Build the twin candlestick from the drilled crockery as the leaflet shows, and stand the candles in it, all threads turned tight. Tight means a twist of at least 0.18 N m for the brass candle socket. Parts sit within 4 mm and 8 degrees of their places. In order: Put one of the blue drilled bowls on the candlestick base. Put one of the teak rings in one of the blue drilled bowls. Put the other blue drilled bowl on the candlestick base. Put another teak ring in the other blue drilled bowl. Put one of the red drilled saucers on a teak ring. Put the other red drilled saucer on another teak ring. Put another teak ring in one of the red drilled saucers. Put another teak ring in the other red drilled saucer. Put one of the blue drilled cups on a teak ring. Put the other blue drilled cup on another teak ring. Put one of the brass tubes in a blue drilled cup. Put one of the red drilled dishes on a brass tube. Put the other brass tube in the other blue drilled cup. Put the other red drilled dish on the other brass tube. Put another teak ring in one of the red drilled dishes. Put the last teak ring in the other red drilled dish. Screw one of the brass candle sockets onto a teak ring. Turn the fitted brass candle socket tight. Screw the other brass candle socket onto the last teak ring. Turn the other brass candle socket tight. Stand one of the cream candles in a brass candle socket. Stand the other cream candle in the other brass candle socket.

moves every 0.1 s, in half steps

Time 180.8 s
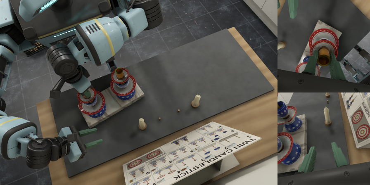C564 R448698305565564541553500415039e350669327 L437680341500600500428500570028e498629388

L500500500500522500500
L500500500500528500500
L500500500500528500500
L500500500500518500500
hold
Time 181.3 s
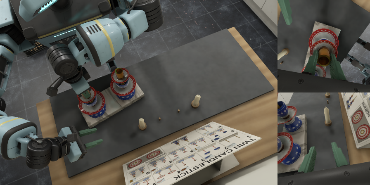C564 R448698305565564541553500415039e350669327 L437680341499600500442500581028e499631388

hold
L500500500500504500513
hold
hold
hold
hold
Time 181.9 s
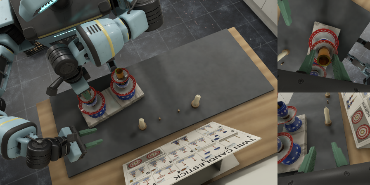C564 R448698305565564541553500415039e350669327 L437680341499600500443500582041e499631387

hold
R518488507 L517484510e515486513
R539478516 L539470520498500501500
R572476530 L571458528497500503500
R598484540 L598458529496500506500
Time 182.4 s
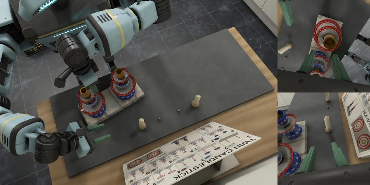C564 R459694310565564541553500415039e356667327 L448673346498600498443500582041e506628393

R616490546 L619468522496500506500
R618494545 L626482515496502506500e590514566
R608502543 L628498508496502506500e583524564
R592508536 L627508501496502506500e574528564
R564518527 L626518498498502505500e563538554
